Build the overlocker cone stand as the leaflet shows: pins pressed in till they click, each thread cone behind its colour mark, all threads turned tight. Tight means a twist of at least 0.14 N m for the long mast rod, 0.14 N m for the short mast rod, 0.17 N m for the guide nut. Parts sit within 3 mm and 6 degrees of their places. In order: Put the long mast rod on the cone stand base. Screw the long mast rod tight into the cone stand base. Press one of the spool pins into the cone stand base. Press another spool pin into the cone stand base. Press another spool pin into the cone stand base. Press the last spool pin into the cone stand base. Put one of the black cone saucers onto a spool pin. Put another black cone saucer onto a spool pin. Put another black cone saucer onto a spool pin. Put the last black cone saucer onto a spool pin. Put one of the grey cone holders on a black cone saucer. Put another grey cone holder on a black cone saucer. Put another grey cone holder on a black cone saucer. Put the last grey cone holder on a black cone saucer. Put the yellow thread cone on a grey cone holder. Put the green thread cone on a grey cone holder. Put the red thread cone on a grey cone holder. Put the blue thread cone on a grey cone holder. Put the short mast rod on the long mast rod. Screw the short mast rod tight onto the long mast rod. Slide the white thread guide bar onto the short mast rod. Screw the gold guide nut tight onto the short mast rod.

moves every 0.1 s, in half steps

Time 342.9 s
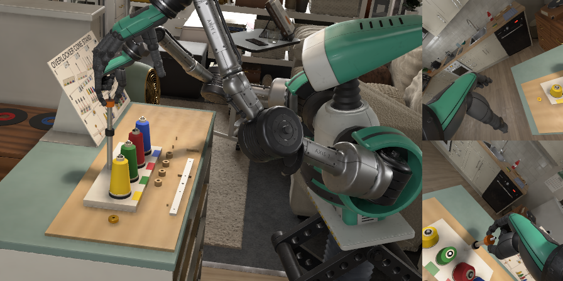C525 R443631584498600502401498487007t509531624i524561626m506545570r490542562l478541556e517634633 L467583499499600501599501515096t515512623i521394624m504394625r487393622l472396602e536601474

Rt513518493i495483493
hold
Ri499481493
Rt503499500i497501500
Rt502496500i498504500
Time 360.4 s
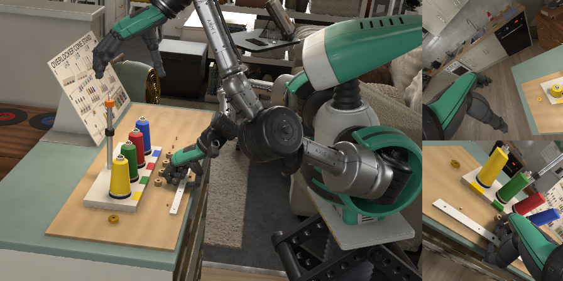C525 R494688573500600504401499513014t517526607i517568608m506543574r490541566l478539560e531637653 L467583499499600501599501515096t515512623i521394624m504394625r487393622l472396602e536601474

hold
hold
Rt500503500i500497500
Rt500505500i500495500
Ri500495500
Ri501495500
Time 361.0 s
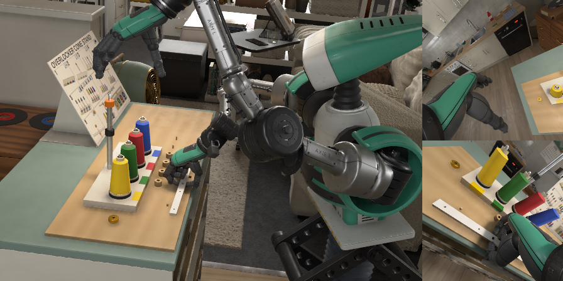C525 R494688573500600504401499513008t517530607i518563608m506543574r490541566l478539560e531637653 L468583499499600501599501515096t515512623i521394624m504394625r487393622l472396602e536601474

Ri501495500
Rt501502500i501495500
Rt500500499i500498499
Rt501505497i501494496m500500498r500500497l501500498
Rt501510495i502490494m500500497
Rt501511495i502490494m500500497r500500497l501500497
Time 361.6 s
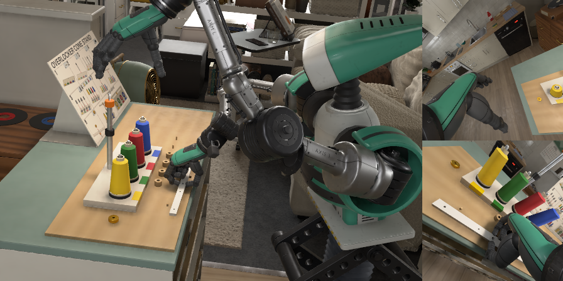C525 R494688573500600504401499513005t518531606i518560608m506543572r490541564l479539558e531637653 L467583499499600501599501515096t515512623i521394624m504394625r487393622l472396602e536601474

R500494500t501513494i502487493m500500497r500500497
R500470500m500500497l500500498
R500442500m500500497r500500497l500500498
R494424501m500500497r500500497l500500498
R488418503e497464500
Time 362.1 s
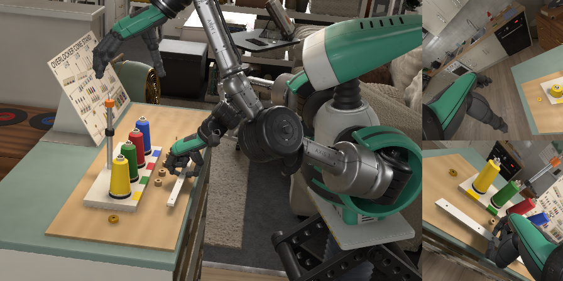C525 R494678573499600504401499513005t518532607i518560608m507543568r490540560l479539555e531634653 L468583499499600501599501515096t515512623i521394624m504394625r487393622l472396602e536601474

R478416506m500500497r500501497l500501498
R470416507
R460414507498500499500
R450414510m500501498r499501498l500501498
R442416514497498500500
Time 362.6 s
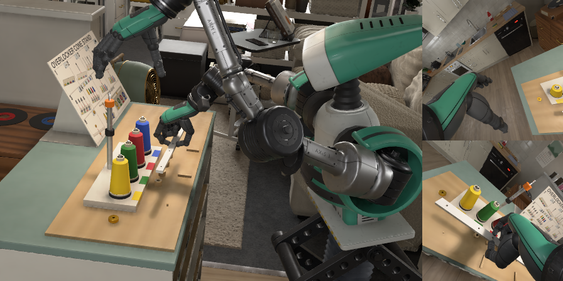C525 R485656575500600503401500513005t518532607i518560608m507544564r490541557l479541552e530626652 L468583499499600501599501515096t515512623i521394624m504394625r487393622l472396602e536601474

R435418513e494468491
R429422514
R425424516
R422426516499500502500
R422428516
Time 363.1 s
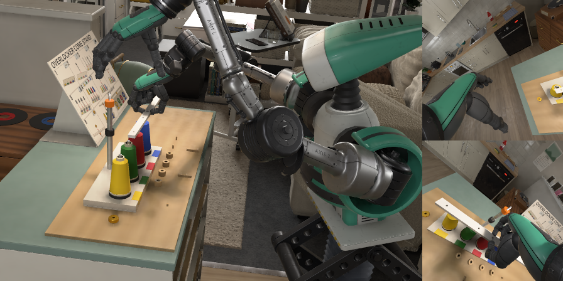C525 R466636579500600502401500512005t518532607i518560608m507544563r490542556l478541551e526618647 L467583499499600501599501515096t515512623i521394624m504394625r487393622l472396602e536601474

R422432516498500503500
R419436517
R423450515499498502500
R435470513499498502500
R452500511
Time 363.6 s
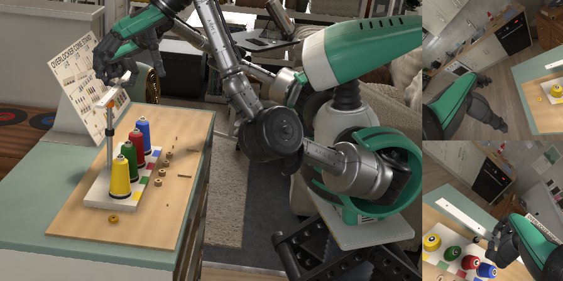C525 R447622583501600500401501511005t518532607i518560608m507544563r490542556l478541551e521613637 L467583499499600500599501515096t515512623i521394624m504394625r487393622l472396602e536601474

R467522507e500506500
R484522505
R496508502499502502500
hold
hold
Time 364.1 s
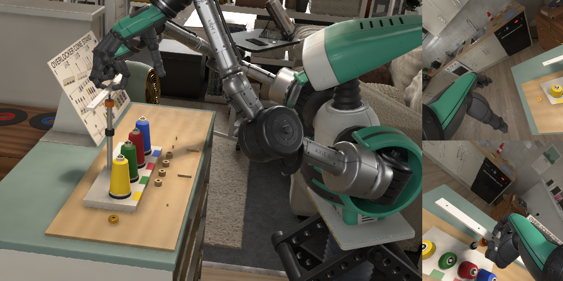C525 R443625584500600500401500512005t518532607i518560608m507544563r490542556l478541551e521614637 L468583499499600500599501515096t515512623i521394624m504394625r487393622l472396602e536601474

R500506500497490500500
R499512502496482499500
R499508502497486498500t500512494m500501499r500501500l500501500
R500500500498494499500
hold
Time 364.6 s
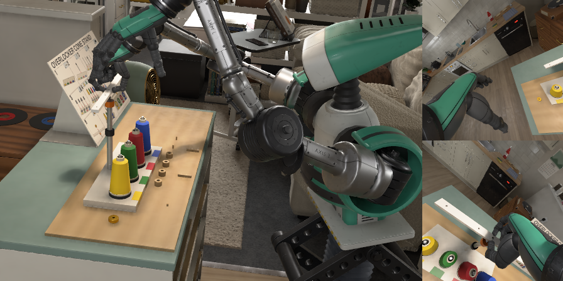C525 R442626584501600498400501503006t518532607i518560608m507545562r490542556l478542551e521615638 L467583499499600500599501515096t515512623i521394624m504394625r487393622l472396602e536601474

hold
R502500501
R502504501
R500508500
R500510500
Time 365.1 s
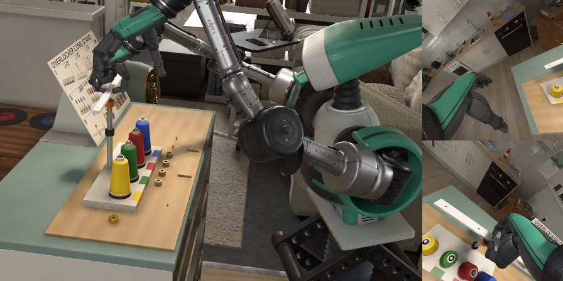C525 R442627584501600498400501503006t518532607i518560608m507545562r490543556l478542551e522616639 L467583499499600501599501515096t515512623i521394624m504394625r487393622l472396602e536601474

R500510500
R500510500
R500510500
R502510501
R503510500
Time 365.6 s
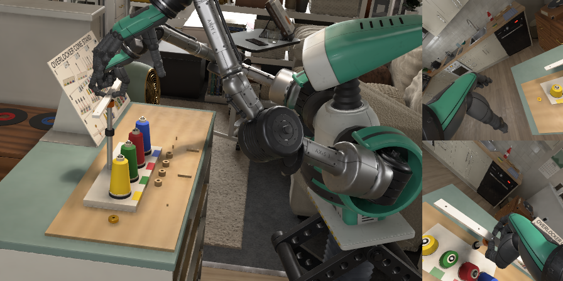C525 R442630584500600498400501503006t518532607i518560608m507545562r490543556l478542551e522617640 L467583499499600501599501515096t515512623i521394624m504394625r487393622l472396602e536601474

R501510498
R500510500
R500510500
R502508501
R500498500
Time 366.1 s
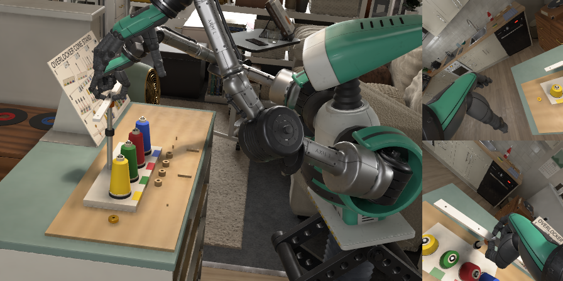C525 R442632584500600498400500503006t518532607i518560608m507545562r490543556l478542551e522618640 L468582499499600501599501515096t515512623i521394624m504394625r487393622l472396602e536601474

hold
hold
hold
hold
hold
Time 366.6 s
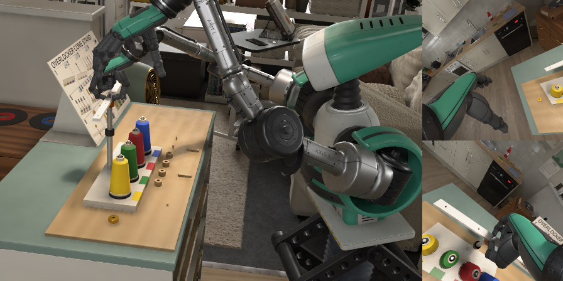C525 R442632584501600498400501503006t518532607i518560608m507545562r490543556l478542551e522618640 L468583499499600501599501515096t515512623i521394624m504394625r487393622l472396602e536601474

R502500501t500507497i502492496
Rt500501500i500499500
Rt500499500i500501500
R500500500t500498500i499502500
Rt500497500i499502499
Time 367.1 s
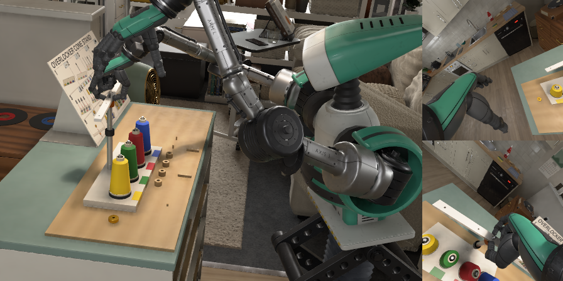C525 R442632584500600498400501503008t518531607i518562609m507545562r490543556l478542551e522618640 L468583499499600501599501515096t515512623i521394624m504394625r487393622l472396602e536601474

Rt500497501i500503500
Rt499495500i499506500m500499504r500498502l500499501
Rt500497500m500499506r500498506l501498505
Rt500499499i500503499r500500505l500499503
Rm500500506r500500503l501498505
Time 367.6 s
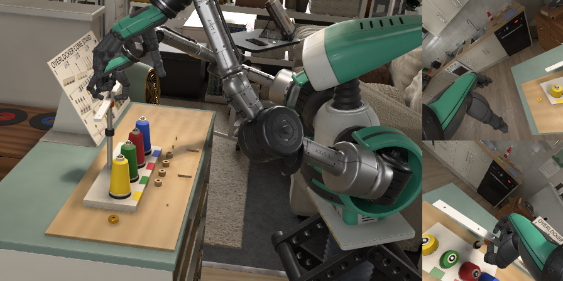C525 R442632584501600498400501503015t517526607i517568608m507544568r490541561l478540555e522618640 L468583499499600501599501515096t515512623i521394624m504394625r487393622l472396602e536601474

Rm500500506r500500502l500500503
Rm500499505r500500502
Rr500500502l500500502
Rr500500502l501499502
Rr500500502
R502490494t499495500i499504500r500500502
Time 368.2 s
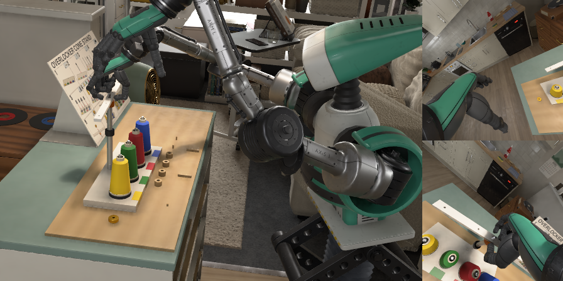C525 R442632584501600498400501503014t518526606i518568607m507543574r490541564l479539559e522618640 L468583499499600501599501515096t515512623i521394624m504394625r487393622l472396602e536601474

R505474484500498500500
R510464460500496500500r500499501
R516470429502494501500t500499500
R520480405502492501500
R522486396502490501500
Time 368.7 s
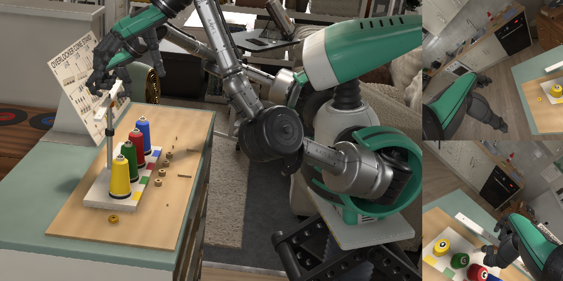C525 R445626571500600498400500499021t517522606i517572607m507543574r490540566l479539559e518615632 L468583499499600500599501515096t515512623i521394624m504394625r487393622l472396602e536601474

R523488394500490500500e483480439
R522490396500492500500
R522496396500492500500
R522508396500490500500
R521524400499490502500
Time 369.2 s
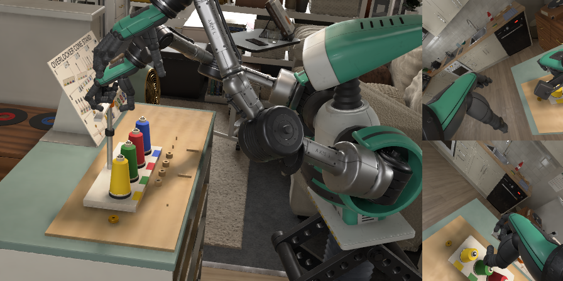C525 R451624543501600499400500490021t517522606i517572607m507543574r490540566l479539559e514611614 L468583499499600500599501515096t515512623i521394624m504394625r487393622l472396602e536601474

R521544410500490503500e492510451
R516566429502488501500e493522470
R511586453500488500500e491536488
R505600476500490500500e493548510
R502606491499492502500e494552521
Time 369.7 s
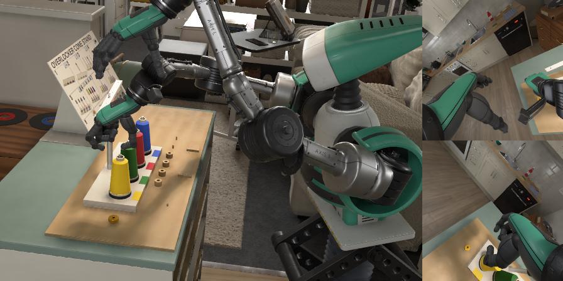C525 R454643527500600500402500481021t517522606i517572607m507543574r490540566l479539559e512618607 L468583499499600501599501515096t515512623i521394624m504394625r487393622l472396602e536601474

R501606498499492502500e496552522
R502606501500492500500e499552522
R502606501500492500500e499550517
R500606500500492500500e502548514
R501598498500492500500e503544510
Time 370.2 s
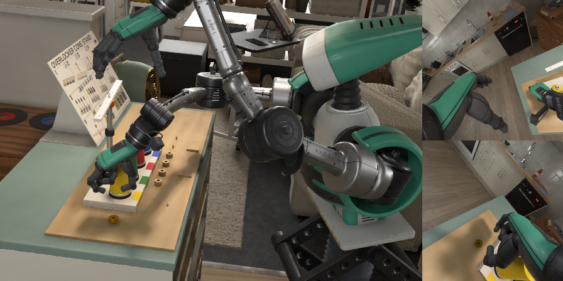C525 R454671526500600500404500473021t517522606i517572607m507543574r490540566l479539559e512631612 L467583499499600501599501515096t515512623i521394624m504394625r487393622l472396602e536601474

R500580500e504536508
R502556501499496502500
R502526501
hold
hold
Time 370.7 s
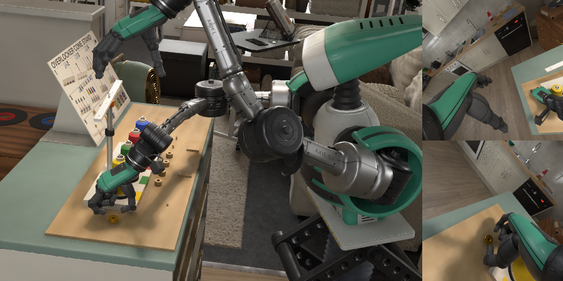C525 R454684527499600500405499470021t517522606i517572607m507543574r490540566l479539559e512637613 L468583499499600501599501515096t515512623i521394624m504394625r487393622l472396602e536601474

hold
R500498500
hold
R500496500
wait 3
R500512500
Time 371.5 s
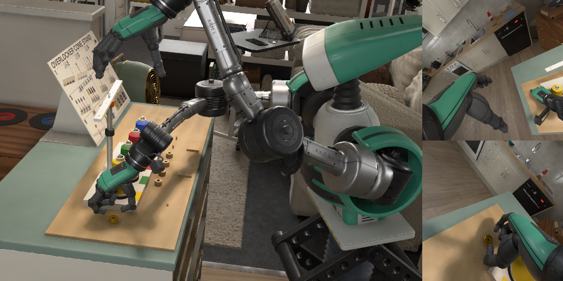C525 R454683527499600500405499470021t517522606i517572607m507543574r490540566l479539559e512637613 L468583499499600501599501515096t515512623i521394624m504394625r487393622l472396602e536601474

R500526500501502498500
R500530500
R499524502500500500500
R499514502
hold
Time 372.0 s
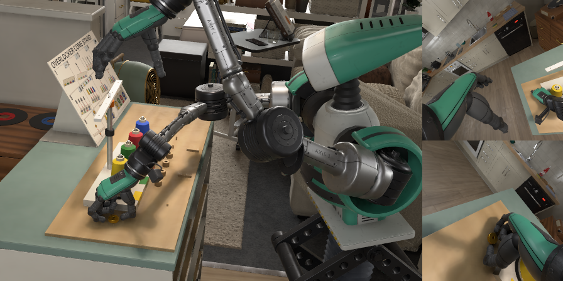C525 R453689527499600500404500471021t517522606i517572607m507543574r490540566l479539559e512640612 L467583499499600501599501515096t515512623i521394624m504394625r487393622l472396602e536601474

hold
hold
Rt500505500i500495500
hold
Ri500495500
Ri501495500
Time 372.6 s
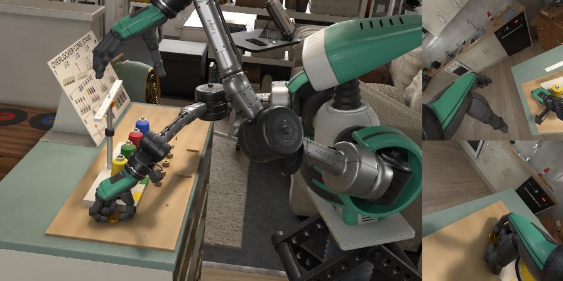C525 R453689527499600500404499471013t517526606i517567608m507543574r490540566l479539559e512640612 L467583499499600501599501515096t515512623i521394624m504394625r487393622l472396602e536601474

Rt501501500i501495500
Rt501502500i501495500
Rt500499500i500499500
Rt500502499i500498499m500500499r500500499l500500499
Rt500504498i501496498m500500497r500500497l500500497
